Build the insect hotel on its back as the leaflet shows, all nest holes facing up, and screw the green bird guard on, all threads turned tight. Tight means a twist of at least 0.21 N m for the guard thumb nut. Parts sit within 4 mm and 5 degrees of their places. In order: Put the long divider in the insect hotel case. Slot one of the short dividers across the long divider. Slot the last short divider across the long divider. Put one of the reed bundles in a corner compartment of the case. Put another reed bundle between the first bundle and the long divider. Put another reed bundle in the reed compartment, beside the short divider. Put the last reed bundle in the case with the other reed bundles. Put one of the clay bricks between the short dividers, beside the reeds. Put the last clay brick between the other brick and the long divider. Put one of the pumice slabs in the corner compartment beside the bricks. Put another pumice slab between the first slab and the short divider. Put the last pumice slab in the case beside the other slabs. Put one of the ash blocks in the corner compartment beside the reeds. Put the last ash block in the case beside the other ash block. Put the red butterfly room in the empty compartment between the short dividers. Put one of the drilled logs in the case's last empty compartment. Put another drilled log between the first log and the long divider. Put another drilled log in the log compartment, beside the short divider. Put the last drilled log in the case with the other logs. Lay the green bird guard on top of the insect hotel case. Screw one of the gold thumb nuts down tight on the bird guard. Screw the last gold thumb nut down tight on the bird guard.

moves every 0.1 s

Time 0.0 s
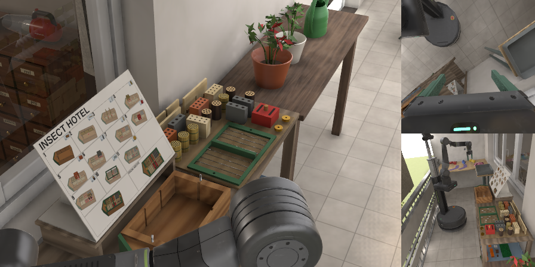C535 R433706381500600500414500449110e522624375

R501499501
B501498501
B505492504
R502500501 B511483508
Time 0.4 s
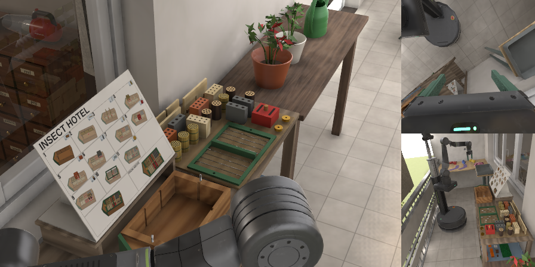C535 R434706382500600500415501448110e523624376

B516475512
B521467516
B525461520
B528455523
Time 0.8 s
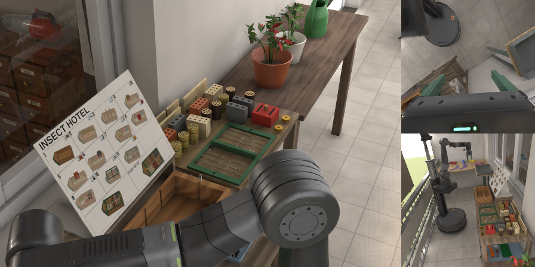C535 R442706393500600500418500443110e530624389

B531451525
B534447526
B536445527
B537444528
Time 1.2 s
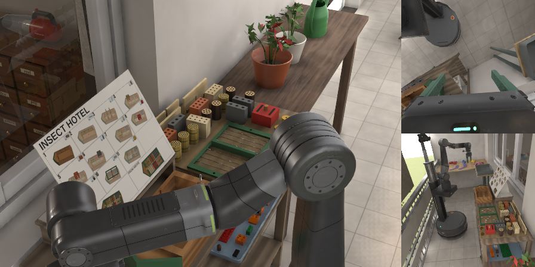C535 R452706409500600500422500437110e540624412

B537444528
B536445528
B534448527
B531452524
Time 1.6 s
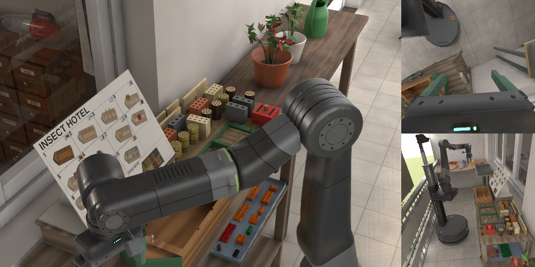C535 R459706424500600500427500431110e548624437

B528456521
B524462519
B520469516
B515477512
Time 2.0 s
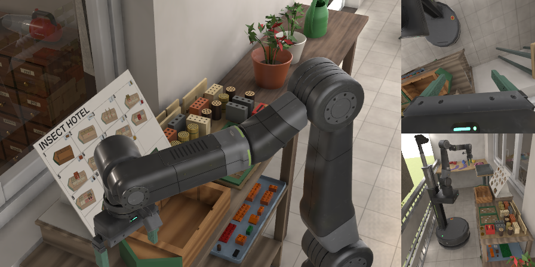C535 R465706438500600500432500427110e552624455

B510484508
B504492504
B502495502
B503490505
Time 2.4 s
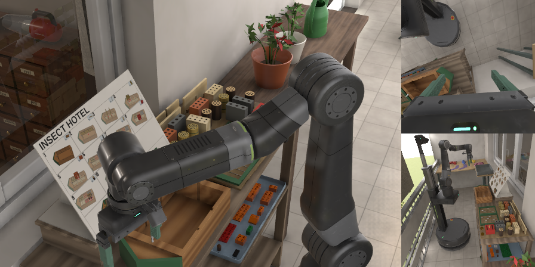C535 R466706440500600500433500426110e553624460

B506480509
B508470514
B511461518
B514454521
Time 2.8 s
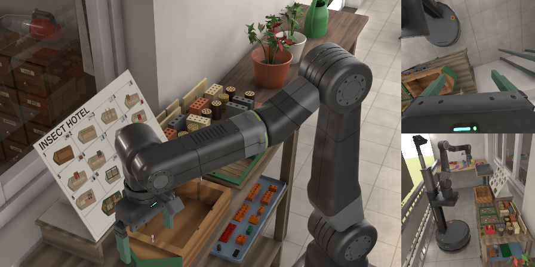C535 R473706447500600500436500423110e559624470

B516448524
B517443526
B519439528
B520436529
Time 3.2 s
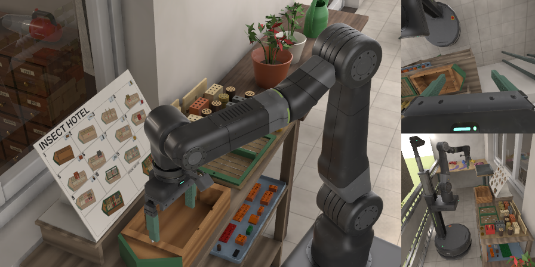C535 R486706464500600500443500418110e569624492

B520436530
B519437530
B519439529
B518442527
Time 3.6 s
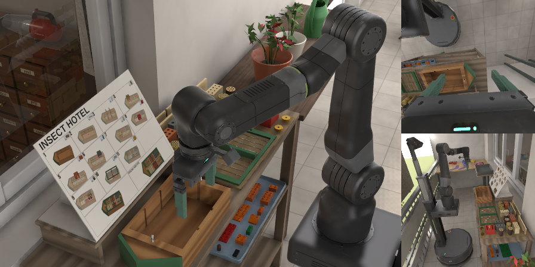C535 R498706481500600500451500413110e578624516

B516447524
B514454521
B511462518
B509470514
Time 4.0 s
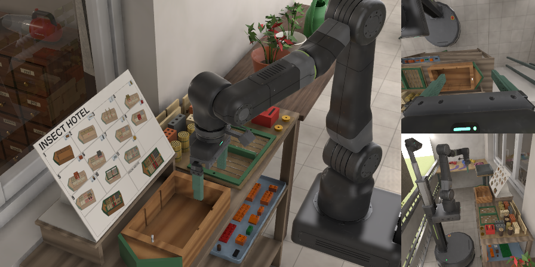C535 R505706494500600500456500410110e583624536

B506478510
B503488505
hold
hold
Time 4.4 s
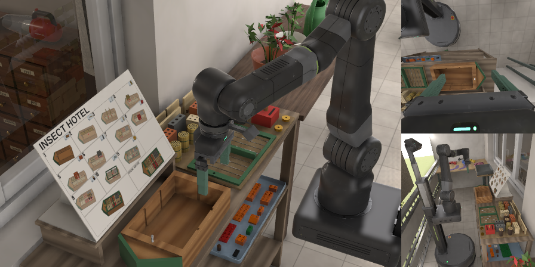C535 R507706498500600500457500410110e584624541

hold
hold
hold
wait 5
R501499502
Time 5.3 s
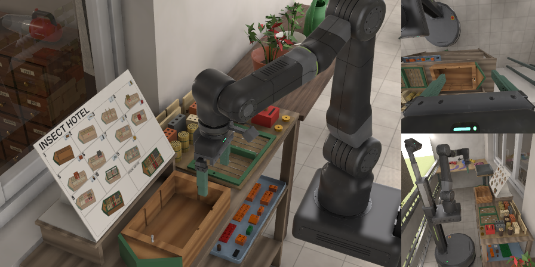C535 R506706497500600500457500410110e584624541

hold
hold
hold
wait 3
R497503514500497500460
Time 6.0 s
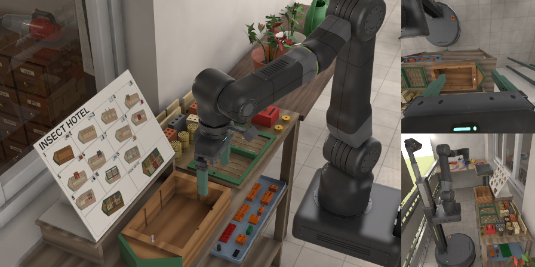C535 R506706498500600500458500409110e584624541

R493508527500493500460
R490512539500490500460
R488514546500488500460
R487515549500487500460
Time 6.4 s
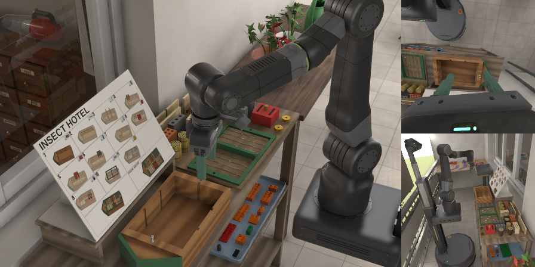C535 R502712515501600500473500404059e584624545

R486515549500487500460
R487515549500487501471
R486515549500487501500
R487515550501487500500
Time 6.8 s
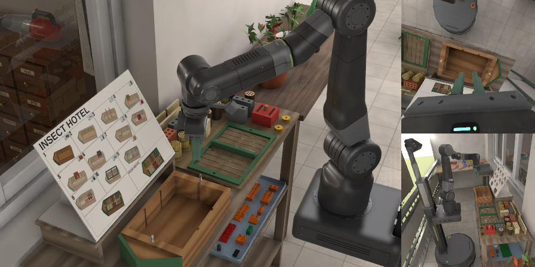C535 R495719537500600499493499400019e581624548

R486516549501487500500
R486516549501486501500
R487515549501486501500
R487515549501487500500
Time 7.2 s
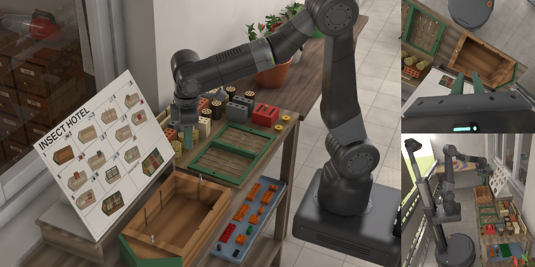C535 R490726558500600500514500401019e573626552

R486515549501487500500
R486516549500487500500
R487516549500487500500
R487515549501487501500
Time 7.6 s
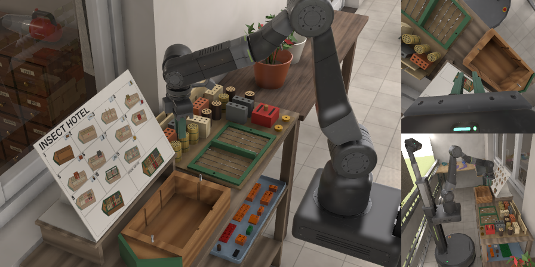C535 R483733580501600499533499406019e563629558

R486515549501487501500
R486515548501487500500
R487515548501487500500
R487515548501487501500
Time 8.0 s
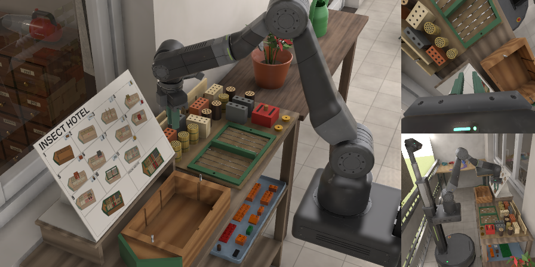C535 R477740601501600500551499414019e552635567

R487515548500487501500
R487515548500487500500
R487515548501487500500
R487515548501487501500
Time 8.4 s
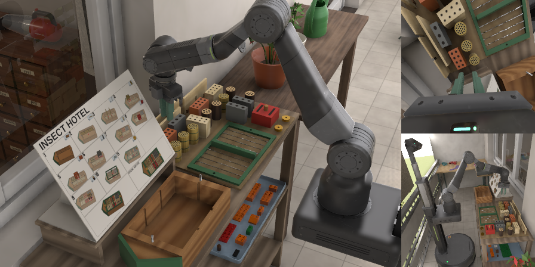C535 R471747623501600500568499426019e541643578

R487515548501487501500
R487515548501487500500
R487515548500487500500
R487516547500487501500
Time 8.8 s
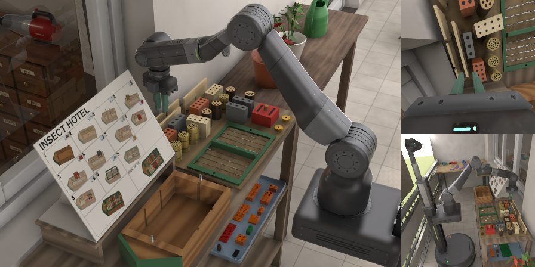C535 R465754644501600499581499442019e532655591

R488517545501488501500
R492519532501492500500
R495521518500495500500
R498513507
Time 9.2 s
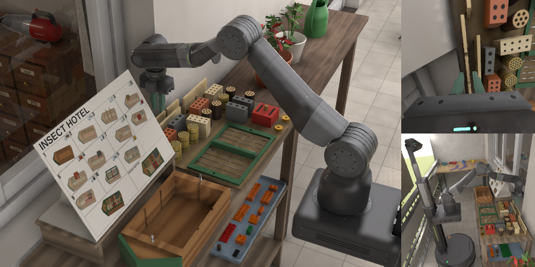C535 R462763657501600499587499451019e526667600

hold
R501498498501500501500
R501499498
hold
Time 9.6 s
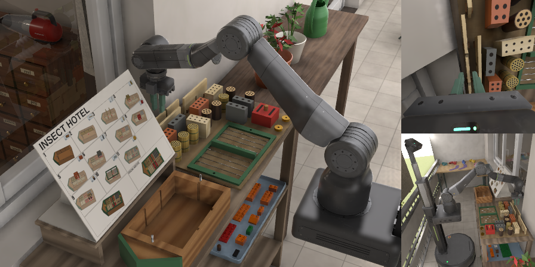C535 R462763657500600500587500452019e526668600

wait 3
R501498498
hold
R500499498
hold
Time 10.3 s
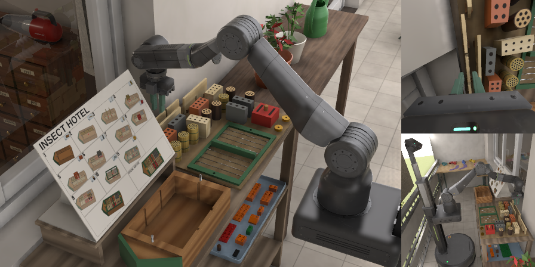C535 R462763656500600500587500451019e526667600

hold
hold
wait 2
R500507497
R499514495
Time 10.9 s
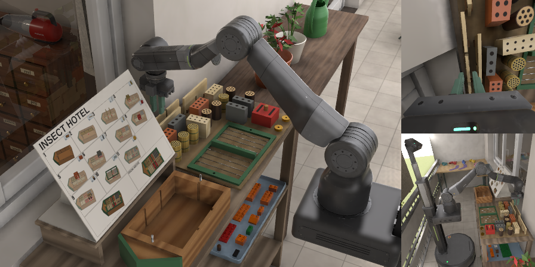C535 R461764656500600500587500451019e525668600

R499516495
R500515497
R501514499
R500511500
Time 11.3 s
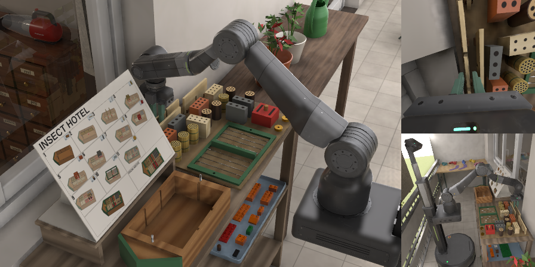C535 R461772655500600500587500452019e523671601

R500506500
R501501499
hold
R501499499500500500480
hold
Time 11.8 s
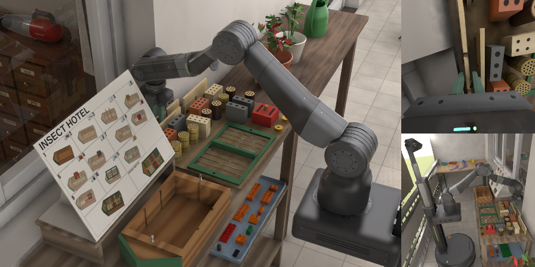C535 R461773655500600500587500451019e523671601

hold
hold
hold
hold
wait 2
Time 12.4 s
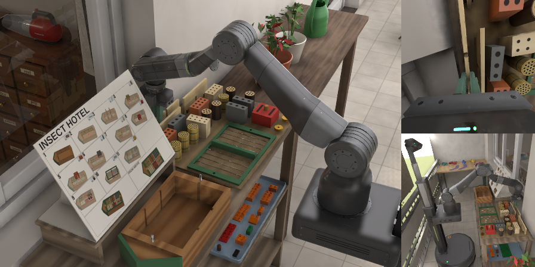C535 R461773655500600500587500452007e523671601

R501485499
R501470499
R501457500
R502451499
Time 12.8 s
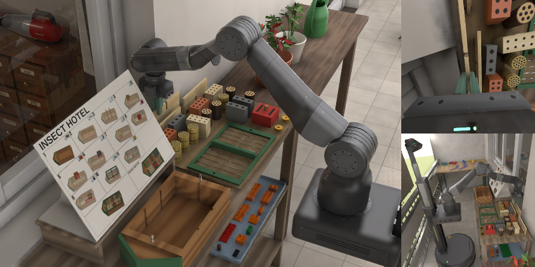C535 R461762655500600500587500452007e526667599

R509450494
R518457488
R530474479
R540491473
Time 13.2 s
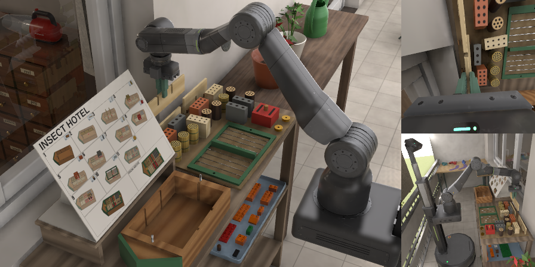C535 R468745650500600500587500451007e535654594

R545498470
R545499469500499500500
R543499467
R541499465
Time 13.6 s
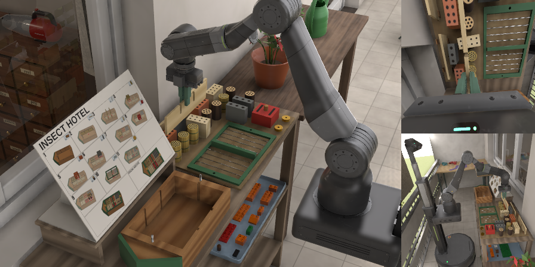C535 R488745636499600500588501452007e549640584

R534499460
R527499455500499499500
R516499450
R506499447
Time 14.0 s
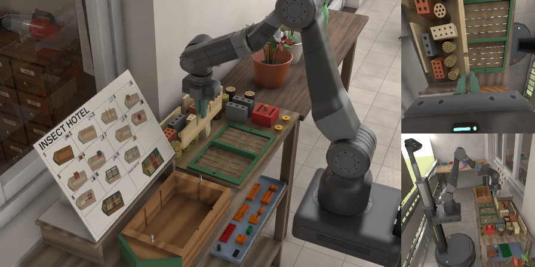C535 R499745617500600501588501453007e560632573

R498499447
R492499448499499500500
R489499448
R488499448
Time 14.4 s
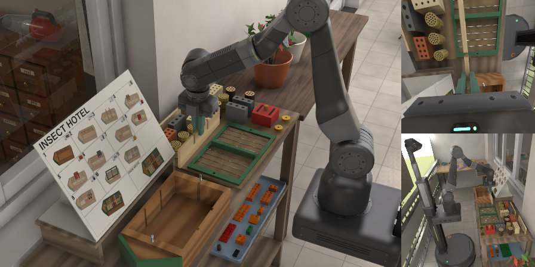C535 R496745594500600501589500454007e563629564

R488499448
R488499448
R488499448
R487500448
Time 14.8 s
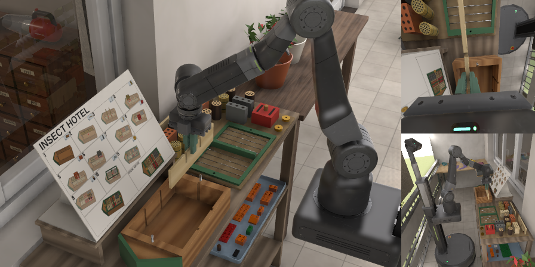C535 R491745571500600501589500454007e562630555

R487500448499499500500
R488499448
R488499448
R489501451
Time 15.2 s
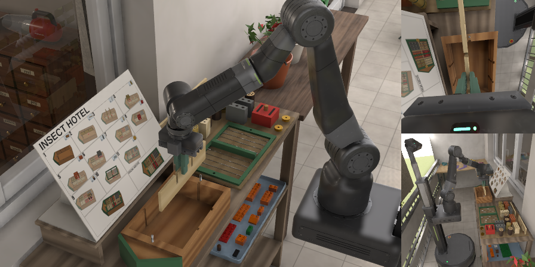C535 R485745550500600500589500454007e559631547

R491507463
R494514477
R498519490
R500519498
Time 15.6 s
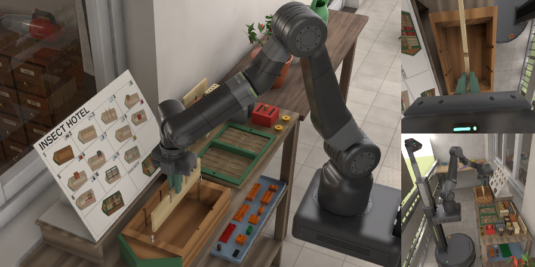C535 R482751536501600500589500455007e554634541

R501511501
R501503501
hold
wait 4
R501499502
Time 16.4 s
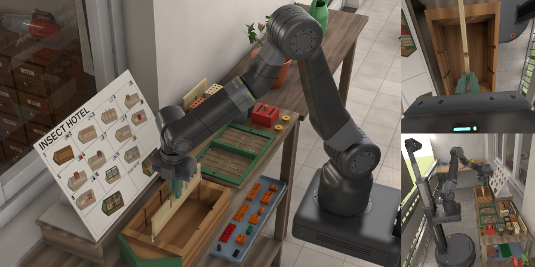C535 R482754536500600500589500455007e552635541

hold
hold
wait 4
R502502501500500500504
R502504501
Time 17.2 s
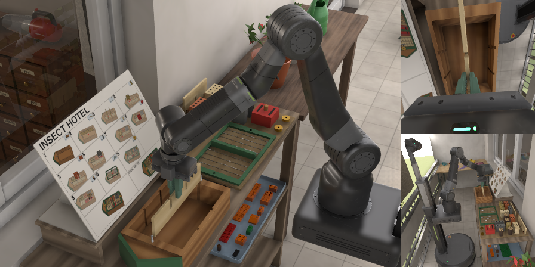C535 R482754536501600500589499455007e552635541

R501505501
R501506500
R501510500
R501515501
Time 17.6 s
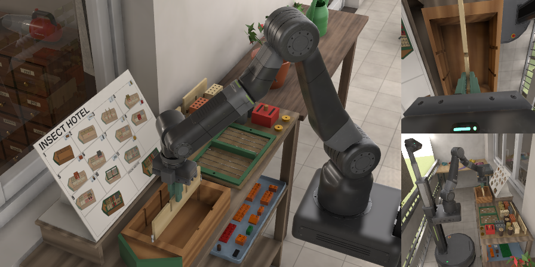C535 R482757536501600500589500455007e550637540

R501520501
R502523501
R501524500
R501522500
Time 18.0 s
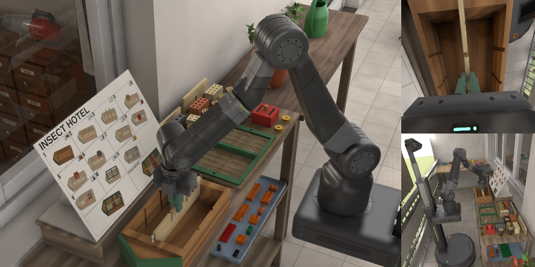C535 R482768536501600500589499455007e544641538

R502516501
R502509501
hold
R501500500
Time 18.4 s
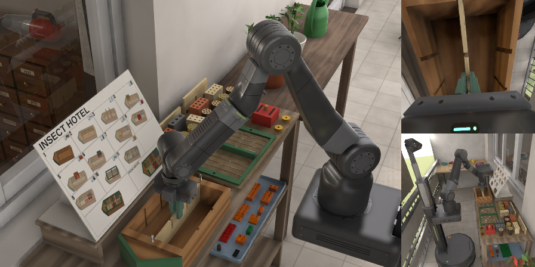C535 R482773536501600500589500455007e540643537

hold
hold
R501499501500500500510
hold
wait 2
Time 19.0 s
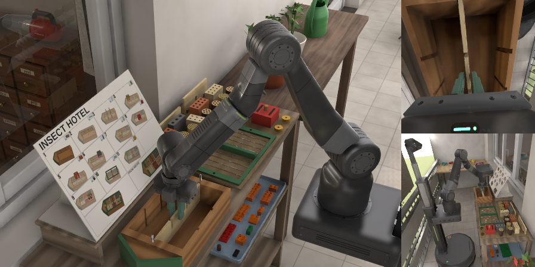C535 R482774536501600500589499455017e540643537

hold
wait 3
R501486500
R501472502
R502465511
